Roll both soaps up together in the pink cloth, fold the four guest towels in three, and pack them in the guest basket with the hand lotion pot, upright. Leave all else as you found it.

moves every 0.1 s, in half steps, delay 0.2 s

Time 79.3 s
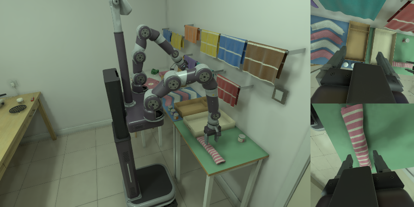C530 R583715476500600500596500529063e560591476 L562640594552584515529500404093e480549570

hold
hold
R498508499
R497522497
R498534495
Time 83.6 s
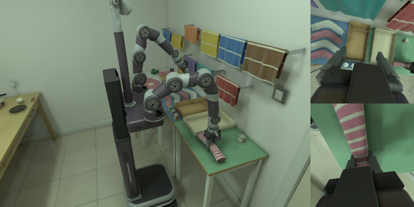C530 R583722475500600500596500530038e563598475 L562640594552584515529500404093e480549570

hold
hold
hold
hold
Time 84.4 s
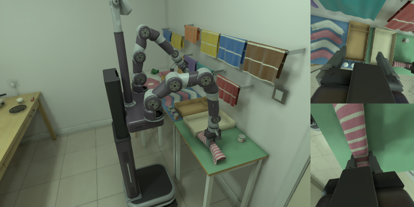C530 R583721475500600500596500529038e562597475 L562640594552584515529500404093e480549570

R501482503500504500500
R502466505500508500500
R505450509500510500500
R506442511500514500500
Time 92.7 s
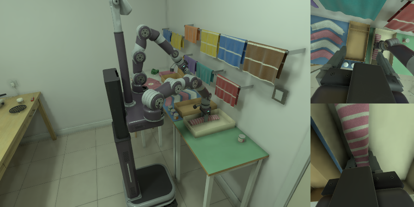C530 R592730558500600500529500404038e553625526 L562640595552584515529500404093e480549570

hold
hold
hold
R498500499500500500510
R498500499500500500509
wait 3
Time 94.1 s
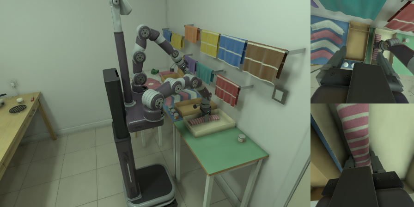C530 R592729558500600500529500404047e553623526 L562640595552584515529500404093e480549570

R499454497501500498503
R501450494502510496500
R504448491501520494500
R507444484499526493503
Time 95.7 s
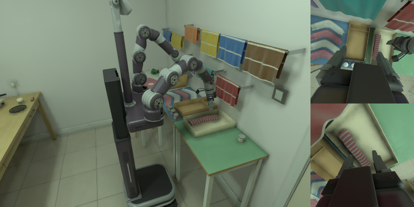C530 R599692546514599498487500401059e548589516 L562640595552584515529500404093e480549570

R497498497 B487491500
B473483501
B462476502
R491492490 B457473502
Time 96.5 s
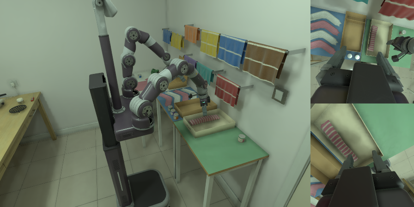C530 R581691526515599499487501401059e531589497 L544640574553583516529500404093e463549550

hold
hold
hold
hold
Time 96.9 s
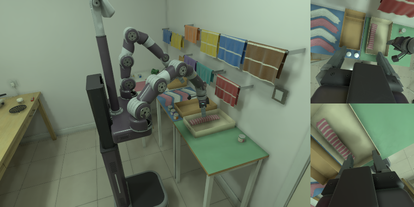C530 R581692525514599498487500401059e529589495 L544641574552584516529500404093e461549548

hold
hold
hold
R503498497505504498500 L504502500503504499500
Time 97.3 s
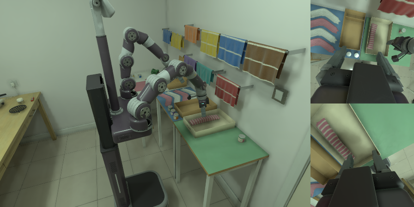C530 R580691525514599498487500401059e529589495 L543640573552584516529500404093e461549548

R508496492512508497503 L508506497505508498500
R514496489519510491500 L516512494511514496500
R516496488523512486500 L524516491515520496496
R517494490525514483500 L527518492518524495500
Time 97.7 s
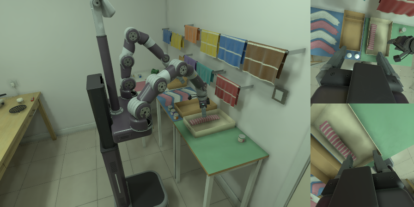C530 R582691525516599503484506402062e529588494 L545642574554583516525502403093e462549549

R519494491526516481500 L529520493518524493500
R518492493524516480500 L531522494517524490500
R518492493520516478500 L532524492519524491497
R516492494519514476500 L534522493522524490500
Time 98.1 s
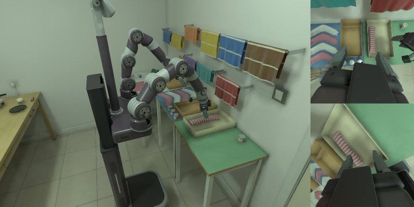C530 R587691523532593520474529408062e529584488 L552647572561578516507515401089e471552550

R515492496521514477503 L534522493523522488500
R515490496523514477500 L534524493523522486500
R515490496522512479500 L533522495523522486497
R516490498520512478500 L533522495523522486500
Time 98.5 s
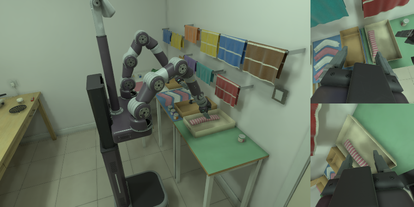C530 R590689522547583528471545415065e528583486 L559651571568571517493529405086e477555551

R516490498522512479500 L534522493524520484500
R514490498523512477500 L533522495524520484500
R515490496523510477500 L535522496524518484497
R517492496522510479500 L535520496524516484500
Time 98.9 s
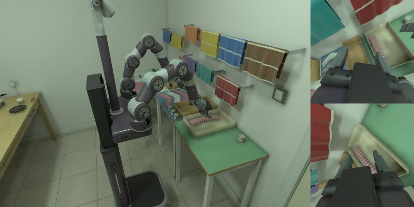C530 R594688522562570536473562427065e529585485 L567657570577561517483546413083e487561552

R518492499524510480500 L533520495527516483500
R518490499525510478500 L532520497527516483500
R518490499525508478500 L532520497528514482497
R519490497524508480500 L531516498526512481500
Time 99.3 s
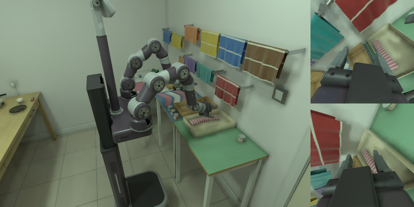C530 R598686521576550542479579443065e531592485 L576662569586547517478566428080e499571554

R519490497524508480500 L531516498526510481500
R518488499524506480500 L529516498527510479500
R517490501524506480500 L529516498527510479496
R520490500523504482500 L529514498527508479500
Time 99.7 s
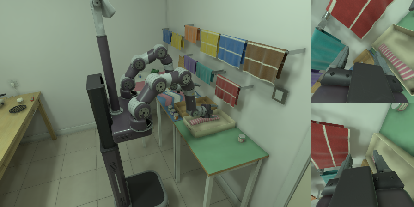C530 R603684521584531545489590459065e534600486 L583666569593531517483581444077e507582555

R520490500523504482500 L529516498527506479500
R520488500524504480500 L528514497528504477500
R517488501523502482500 L527514499526504476497
R519490502523502482500 L527514499526502476500
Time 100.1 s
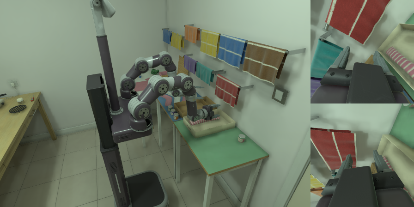C530 R607682522588514545499596473065e536607486 L589669569597516517492591459073e513592555

R519490502523502482500 L526514501526502476500
R520488500523502482500 L527512499526500476500
R520488500523500482500 L527512499526498476497
R519488502523500482500 L527512499526498476500
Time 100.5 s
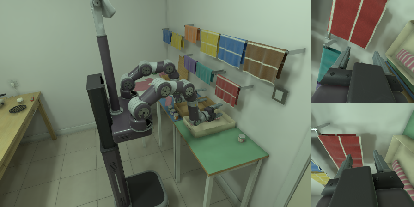C530 R612680522589492545513599492065e539619486 L596673568598494516510597480070e520611555

R519488502521500481500 L526512501524498476500
R517490501518498484500 L522510501522496479500
R513490501517498486500 L518510499519496482500
R507492499514498489500 L514504498514498484500
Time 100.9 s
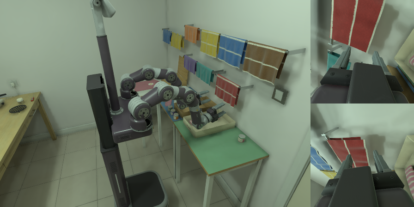C530 R616678523587475542524597506065e540628486 L601676568596476515525597495067e522623555

R504494500510500493500 L507502499509498489500
R502496501503500497500 L502500501
hold
L498498499
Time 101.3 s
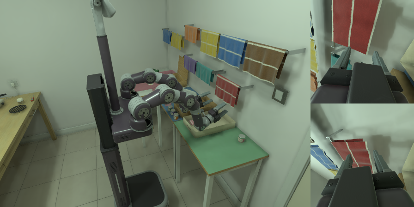C530 R618677523585466541531594515065e541635486 L604677568593466515534594505067e522634555

hold
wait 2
R505496502501500498500 L506496501501500498500
R515496506502500495500 L516496503502500495497
R526496509505500493500 L528496506503500493500
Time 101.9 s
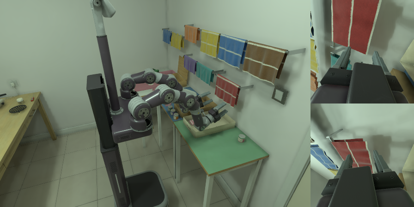C530 R619677523585466541531594515065e541635486 L605677568593466515534594505067e522635555

R534496513506500492500 L536494507501500492500
R537494516504500491500 L541494507500500489500
R535494515504500491500 L539494506502500490500
R531494514503500493500 L533494506501500492500
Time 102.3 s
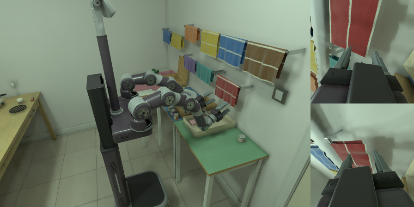C530 R625676526583460540536592518065e541644486 L612676570591460514539592506064e522643555

R526494511503500493500 L528494506501500494500
R518494508502500495500 L520496504501500494500
R512496503502500496500 L512496503
L504496502
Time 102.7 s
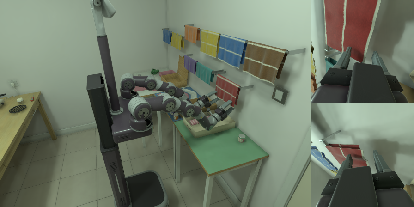C530 R632676529580454539541589520065e541653485 L619676571588455514545589507064e520652555

L500496500500500500500
hold
L496498498
hold
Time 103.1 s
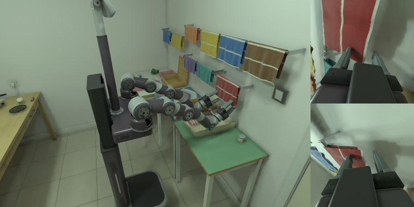C530 R634676529579453538543588521065e540658485 L621675571587453513546588508064e519657555

hold
R496496500 L496496498
L495496498
hold
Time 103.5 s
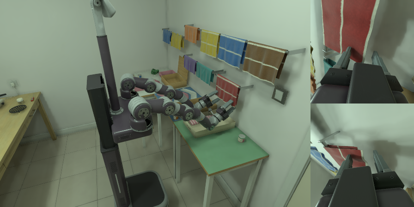C530 R634676529580453538542588521065e540658485 L621675571587453513546588508064e519657555

R496496498
hold
hold
R496496498500500500495 L496496498500500500495
hold
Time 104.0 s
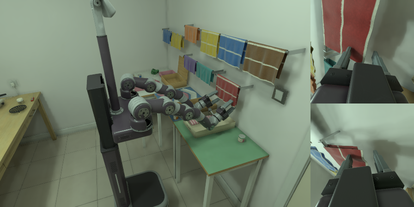C530 R633676529580453538542588520065e540658485 L621675571587453513546588508064e519656555

R496496498500500500495 L496496498500500500495
hold
R496498498500500500497
hold
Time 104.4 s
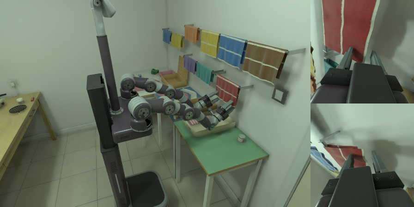C530 R633675529580453538542588520056e540657485 L621675571587453513546588508054e519656555

R496496498500500500495 L496498500500500500495
hold
R496496498500500500495 L498496499501500498495
L498496499
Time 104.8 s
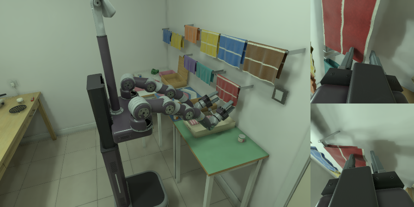C530 R633675529580453538542588520048e540657485 L620675571587453513546588507049e519656555

L496496498500500500500
hold
hold
hold
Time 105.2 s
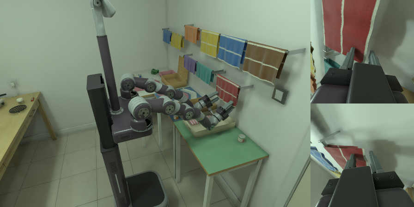C530 R633675529580453538542588520043e540657485 L621675571587453513546588508044e519657555

R496498498501500498495 L496496500500500500495
hold
R496496498500500500495 L498498499500500500495
L498498499
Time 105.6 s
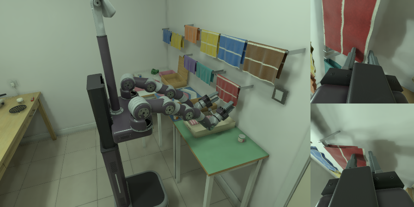C530 R633676529579453538543588521038e540658485 L620675571587453513546588508039e519656555

hold
hold
hold
R498498499500500500495 L496496498500500500495
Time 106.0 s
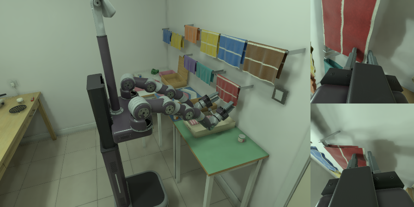C530 R633675529579453538542588521033e540657485 L621675571587453513546588508034e519656555

hold
R496496498500500500495 L496498498500500500495
hold
R496496500500500500497 L496496500500500500497
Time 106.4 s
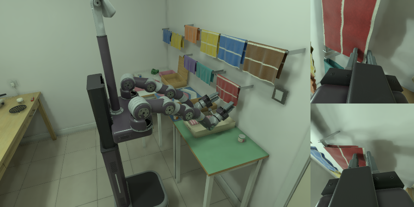C530 R634676529580453538542588521023e540658485 L621675571587453513546588508024e519656555

hold
hold
hold
R496498498500500500495 L496498498501500498495
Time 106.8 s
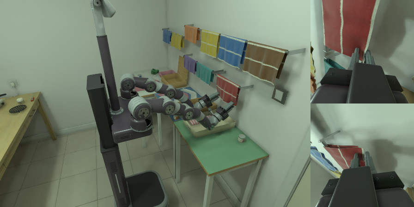C530 R633675529580453538542588521020e540657485 L621675571587453513546588508021e519656555

hold
R496496498500500500496 L496496498500500500495
hold
hold
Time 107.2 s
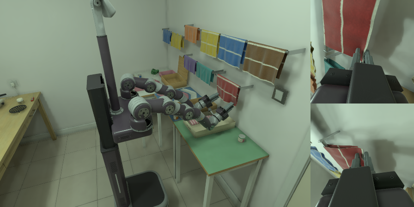C530 R633676529580453538542588520011e540657485 L620675571587453513547588508011e519657555

hold
R498498499500500500497 L498498499500500500497
hold
R496496498500500500497 L496496500500500500497
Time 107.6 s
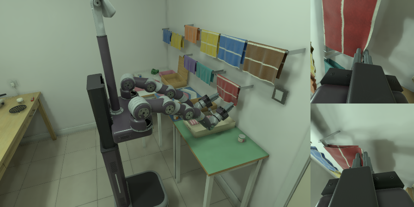C530 R633675529580453538542588520006e540657485 L621675571587453513546588508005e519656555

L496496500
hold
R496498498
hold
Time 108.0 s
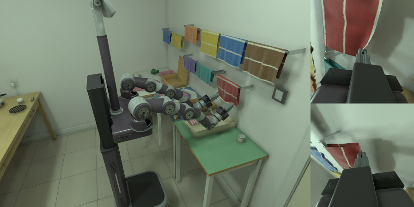C530 R633675529580453538542588520002e540657485 L621675571587453513546588508002e519656555

R496496498501500498505 L496496498500500500505
hold
hold
hold
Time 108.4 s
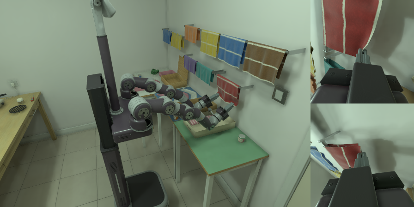C530 R633675529579453538543588521002e540657485 L621675571587453513546588508002e519656555

hold
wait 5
R486496496498500504500 L486496496499500502500
R473492492496500509500 L473492492499500508500
R459486489493500512500 L457486488498500514500
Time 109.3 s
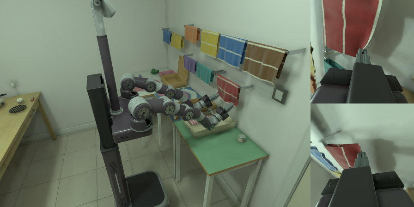C530 R633675529579453538543588521002e540658485 L621675571587453513546588508002e519656555

R447482486491500516500 L446480483497502516500
R442478483491500520500 L443478481496502518500
R444476484491498520500 L444476482497502521500
R447474486490498518500 L446472485497502521500
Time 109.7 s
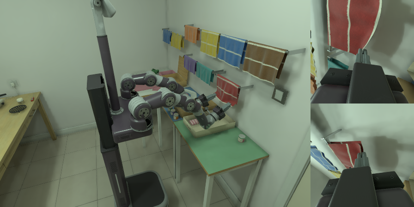C530 R624673527584464541532593515002e541633487 L611673568592464514536593505002e522633555

R450470485490498518500 L447470486497502521500
R450466485491498520500 L450468485497502521500
R450464485491498520500 L452464485497502521500
R452464485490498518500 L452462485497500521500
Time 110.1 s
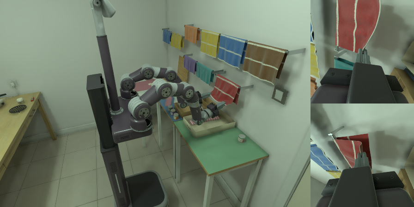C530 R614669524587477543520597510002e538618486 L601669565596477513523597503002e521618554

R454464486490498518500 L452462485497500521500
R454464486489498519500 L454462484497502521500
R454462486489498519500 L454462484497502521500
R451462487491498520500 L452462485497502521500
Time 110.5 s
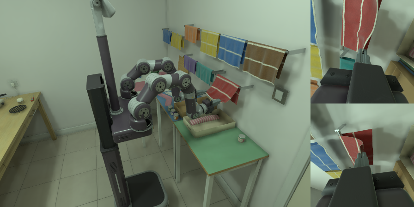C530 R603660520589495546504600502002e530596483 L590661562599495513505600501002e513595552

R451462487491498520500 L452460485497502521500
R452462485489498519500 L452460485497502521500
R452462485489498519500 L452462485497502523500
R452464485489498519500 L450464485497504523500
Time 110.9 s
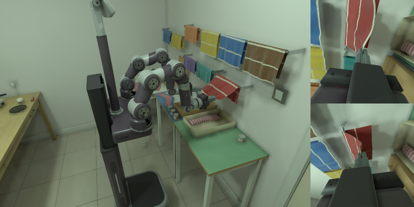C530 R594654517588509547492600496002e523583480 L581654559599508512492600499002e506583550

R450464485489498519500 L450464485498504523500
R449464486489498519500 L450464485498502523500
R447464486489496521500 L448464484497502523500
R447464486489496521500 L448464484497504523500
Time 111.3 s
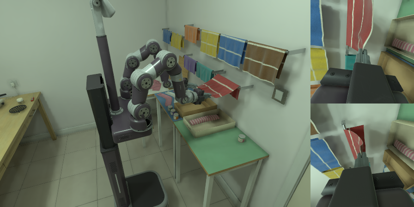C530 R583645514585526546477597488002e507565473 L570646556596526509474597498002e488564547

R448464484489496521500 L448464484498504523500
R448464484489496521500 L448462484498504525500
R448464484487496520500 L448462484498504525500
R447464486487498520500 L448464484498504523500
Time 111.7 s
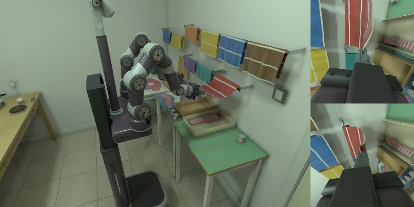C530 R572638511579542546464591479002e491555464 L559638552591541507459591497002e470553545

R447464486489498521500 L449464482498504523500
R451468487489496519500 L453468484499504522500
R457472488490496518500 L458472486500502520500
R469478491492496514500e469484480 L469478491499502517500e464498497
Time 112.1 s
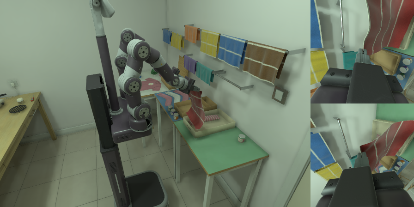C530 R561630508571556543452583471002e476550455 L548631549583556504444583497002e451548544

R481486494493498510500 L479484493499502513500e464500497
R492494499 L489492495e478504499
L496496498e489504500
Le498500499
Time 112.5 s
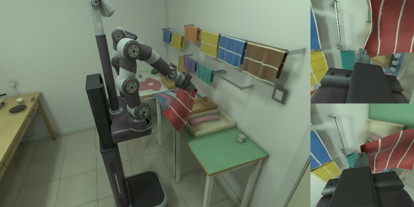C530 R555627506565564541446577466002e471549451 L542627547577564503436577497002e443548544

hold
hold
hold
hold
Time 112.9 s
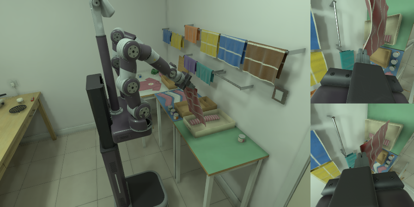C530 R555626506565564541446577466002e471548451 L542627547577564503436577498002e442548544

L502500501
R500500500 L504502500
hold
L500500500
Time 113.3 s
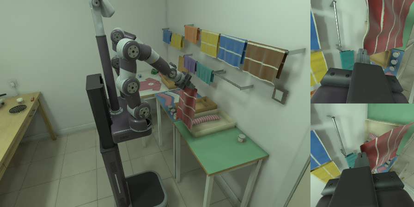C530 R555626506565564541446577466002e471548451 L542627547577564503436577498002e443548544

R500500500
hold
hold
hold
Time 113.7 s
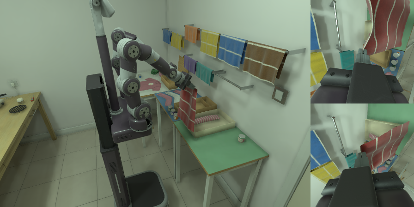C530 R556627506565564541446577466002e471548452 L543627547577564503436577498002e443548544

hold
hold
hold
hold
